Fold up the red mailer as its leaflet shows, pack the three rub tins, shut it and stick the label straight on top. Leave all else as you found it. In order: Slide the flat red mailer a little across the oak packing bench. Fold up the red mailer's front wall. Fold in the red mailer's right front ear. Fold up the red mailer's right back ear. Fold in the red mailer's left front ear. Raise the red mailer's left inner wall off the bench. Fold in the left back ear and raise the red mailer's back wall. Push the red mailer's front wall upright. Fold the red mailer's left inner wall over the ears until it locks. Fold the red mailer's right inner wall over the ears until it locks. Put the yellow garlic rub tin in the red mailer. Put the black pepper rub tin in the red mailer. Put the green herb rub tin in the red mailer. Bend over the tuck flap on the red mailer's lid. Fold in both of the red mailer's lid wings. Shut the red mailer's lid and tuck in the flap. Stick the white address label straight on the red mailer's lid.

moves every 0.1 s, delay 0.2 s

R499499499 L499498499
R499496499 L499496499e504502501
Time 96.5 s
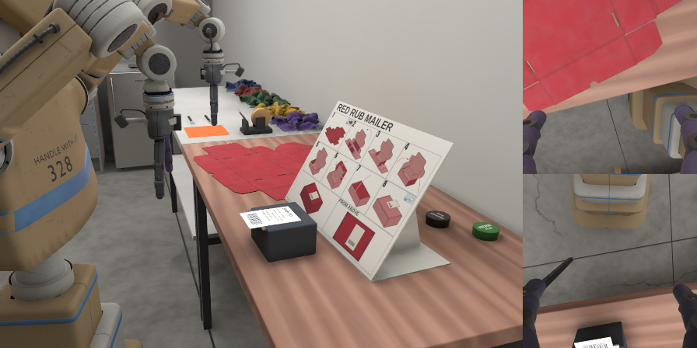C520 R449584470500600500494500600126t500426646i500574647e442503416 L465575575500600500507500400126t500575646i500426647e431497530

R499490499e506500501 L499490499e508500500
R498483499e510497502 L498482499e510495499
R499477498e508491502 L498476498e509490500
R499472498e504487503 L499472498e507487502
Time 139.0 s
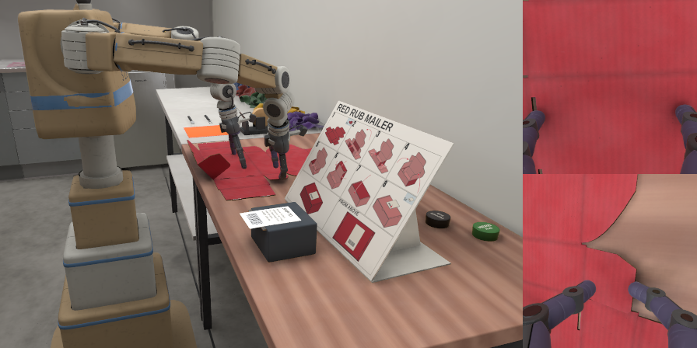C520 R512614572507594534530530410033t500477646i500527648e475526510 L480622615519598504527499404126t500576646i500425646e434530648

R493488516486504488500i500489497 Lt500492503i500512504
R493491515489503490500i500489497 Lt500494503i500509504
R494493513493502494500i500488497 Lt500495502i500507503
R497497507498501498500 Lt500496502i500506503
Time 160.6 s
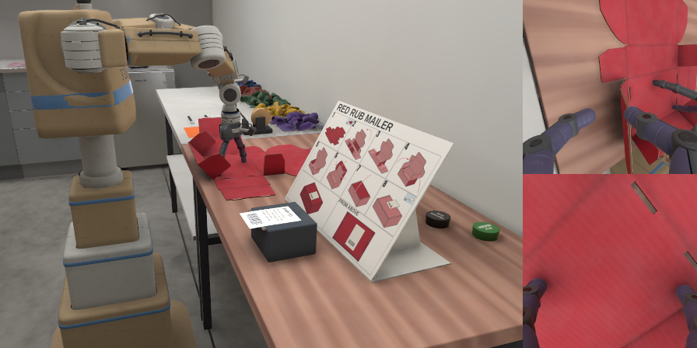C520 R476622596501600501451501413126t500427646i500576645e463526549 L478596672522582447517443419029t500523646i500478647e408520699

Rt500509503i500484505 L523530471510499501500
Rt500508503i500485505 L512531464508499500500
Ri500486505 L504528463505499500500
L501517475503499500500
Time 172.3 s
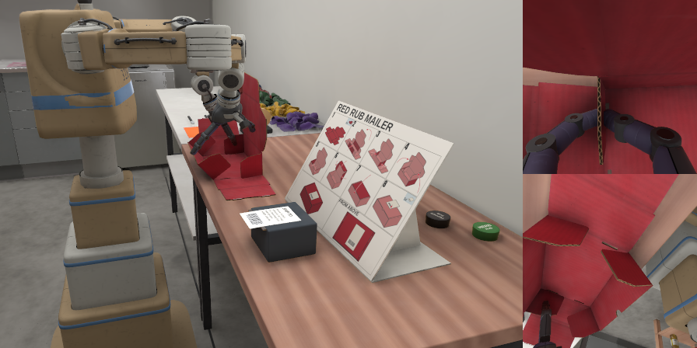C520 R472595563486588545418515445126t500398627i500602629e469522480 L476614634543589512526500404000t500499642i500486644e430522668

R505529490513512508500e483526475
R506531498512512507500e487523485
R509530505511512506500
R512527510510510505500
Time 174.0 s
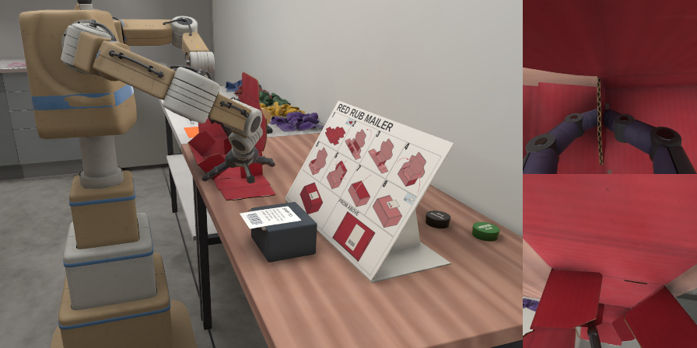C520 R482617566489569571404512473126t500398627i500602629e463542474 L476614634543589512526500404000t500499642i500486644e430522668

R495503512
R491507524
R490506530
R491501528
R494499517
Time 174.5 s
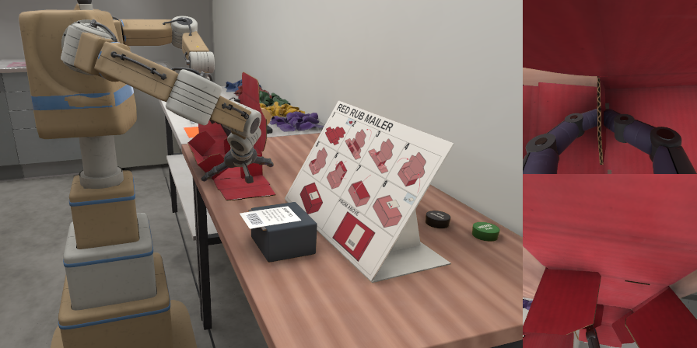C520 R480620573488569571404512473126t500398627i500602629e465545480 L476614634543589512526500404000t500499642i500486644e430522668

hold
R499498501
hold
hold
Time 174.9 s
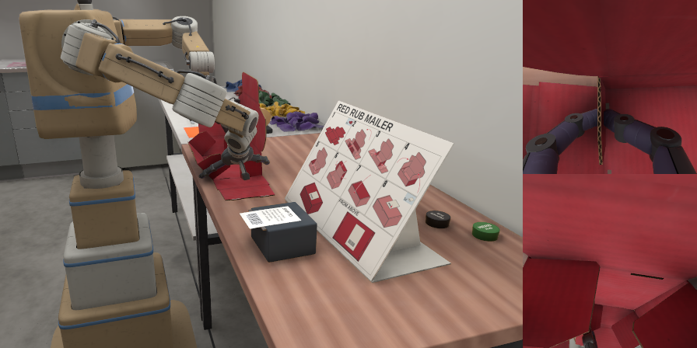C520 R479620578488569571404512473126t500398627i500603628e466546483 L476614634543589512526500403000t500499642i500486644e430522668

hold
R500498500500501501500t500505504i500494504
R501498500499501503500t500512510i500486509
R501498501499500504500i500500499
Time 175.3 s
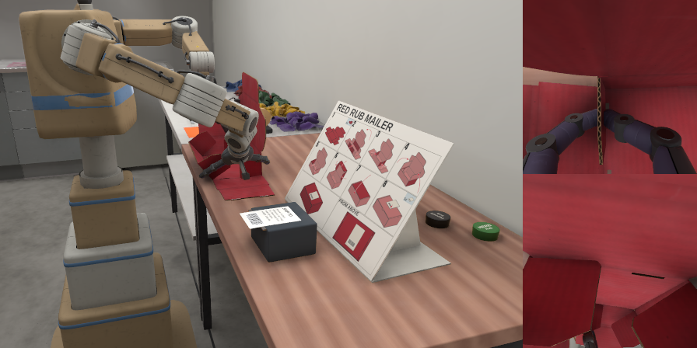C520 R479620579488569571404512473126t500399627i500603628e466546483 L476614634543589512526500404000t500499642i500486644e430522668

R502497502499500504500t500514510i500504497
R501497502499500504500t500505502i500491505
R501498501499500504500t500512505i500469515
R501498501498500504500t500522508i500450519
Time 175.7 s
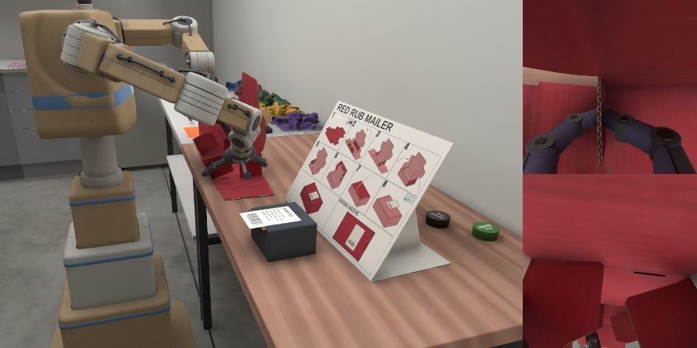C520 R480619578485569571404506473126t500412638i500599631e467545485 L476614634543589512526500403000t500499642i500486644e430522668

R502498501498500503500t500526509i500450515
R501500502499501502500t500530509i500452509
R501502502t500530510i500453509
hold
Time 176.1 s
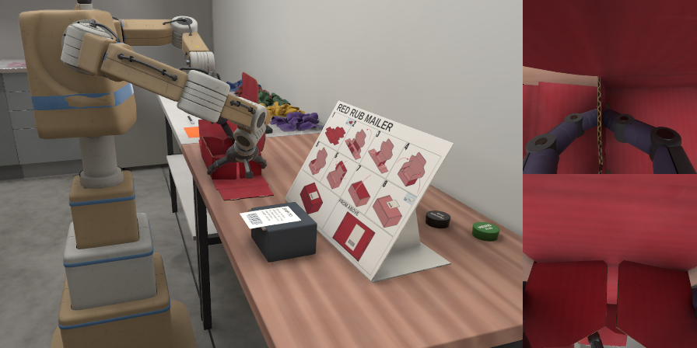C520 R481619578481570569404501472126t500418640i500584640e468544486 L476614634543589512526500403000t500499642i500486644e430523668

hold
R499502502
hold
Lt500484490i500529484
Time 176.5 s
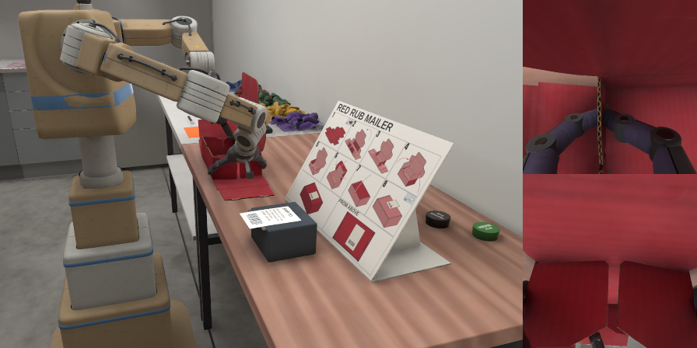C520 R481619578482569570404502473126t500419641i500585639e468544486 L476614634543589512526500403000t500499642i500486644e430523668

Lt500494497i500511496
Ri500451510 Lt500501500i500499500
Lt500503500i500498500
Lt500505500i500497500
Lt500519502i500491501
Lt500518504i500489502
Lt500514503i500493502
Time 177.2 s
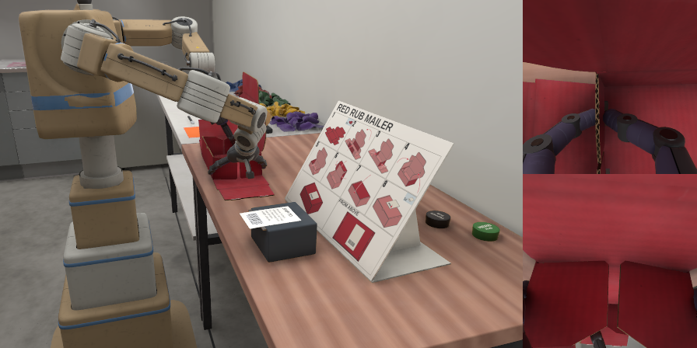C520 R481619579482569570404502473126t500419641i500584639e468544486 L475615634543590512526500403006t500504642i500482644e430523668

L498497501i500500501
L495484503i500504501
L492471505t500501500i500504500
L489466508t500501500
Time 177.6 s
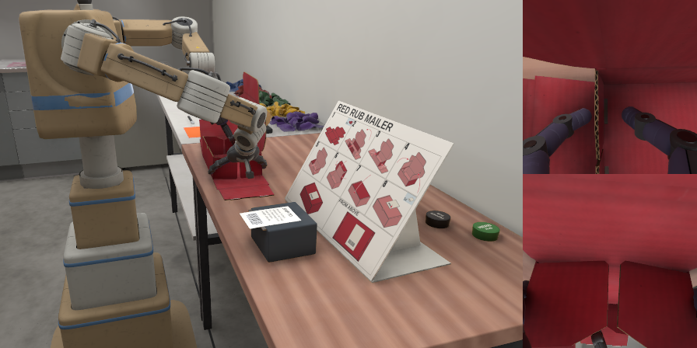C520 R481619579482569570404502473126t500419641i500584639e468544486 L475614634542590512526500403030t500521646i500475646e430521669

Rt500528508i500450510 L487468512499500501500
L485473518493502501500
L482477523486504501500
L481480527483506502500
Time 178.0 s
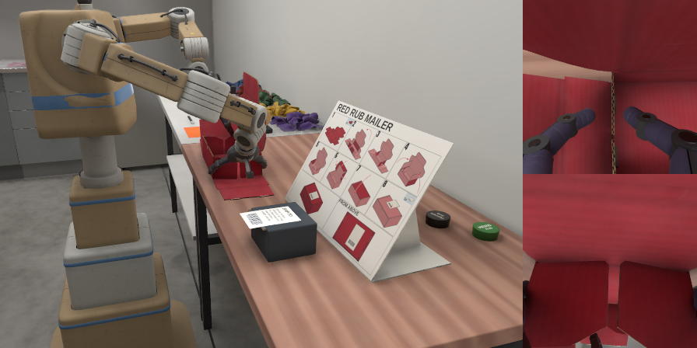C520 R481619579482569570404502473126t500419641i500584639e468545486 L471601638542590509526498403028t500522646i500477647e424512679

L481481529482506502500
L483486531482506501500
L485492533481506501500
L488498535482506502500
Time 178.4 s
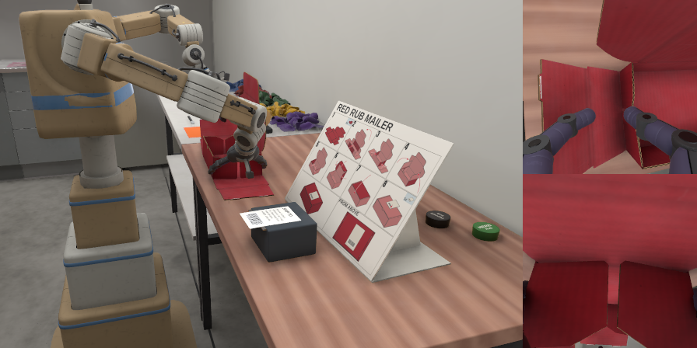C520 R481619579482569570404502474126t500419640i500584639e468545486 L463592649540590484518475405028t500522646i500478646e401514704

L491503536483505502500
L492507536482505501500
L491512534482506501500
L492518528483506501500
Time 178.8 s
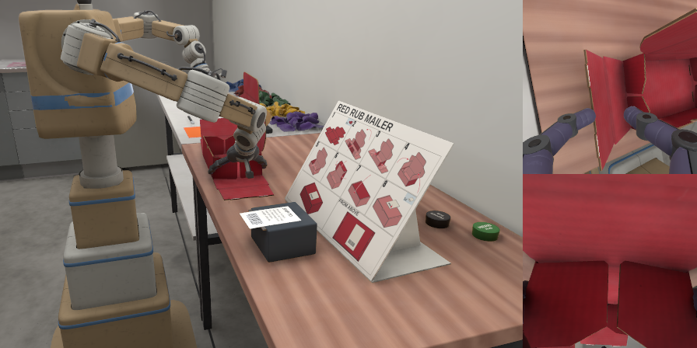C520 R481619579482569570404502474126t500418640i500584639e468545486 L458592664536583457512451414028t500522646i500478646e382521714

L495526522484505500500
L500534509491503497500
L506536495498501493500
L510521480502500492500
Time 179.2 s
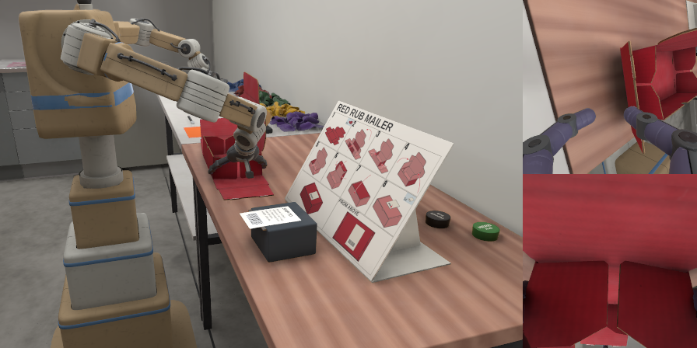C520 R481619579482569570404502474126t500418640i500584639e468545486 L456602675531570436506431427028t500522646i500478646e382528713

Ri500449509 L513502468502500493500
L515488462502499493500e507499498
L514483461502499493500
L514482461501500494500
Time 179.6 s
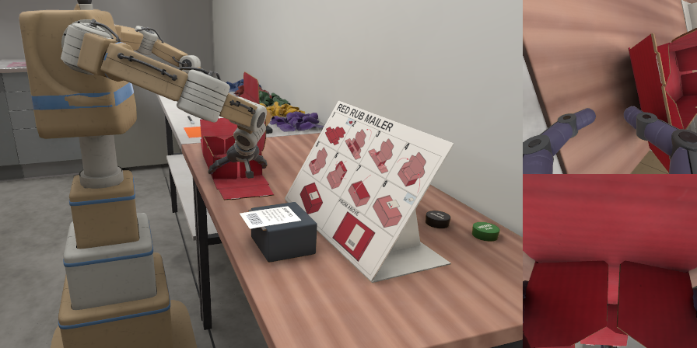C520 R481619579482569570404502474126t500418640i500584639e468545486 L461609665538567436498432427028t500522646i500478646e384532712

L514485460500501494500
L514490460498501494500t500500501
L512495462497501494500t500501501
L504500468499501495500
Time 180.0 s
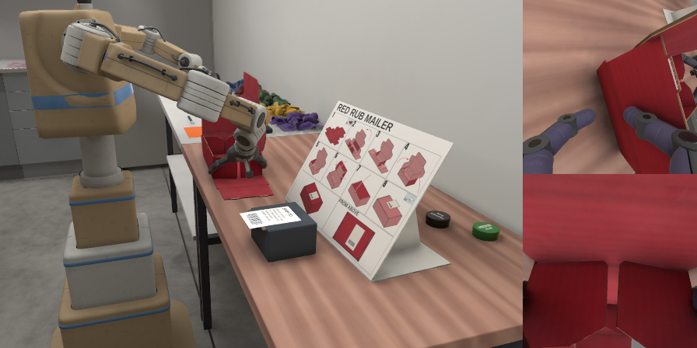C520 R481619579482569570404502474126t500418640i500583639e468545486 L468602649544564437491433426027t500521645i500478646e389533710

L497503476502500496500t500503501
L496505481506498497500
L500507484511495498500t500509503
L501506489513494500500t500508502
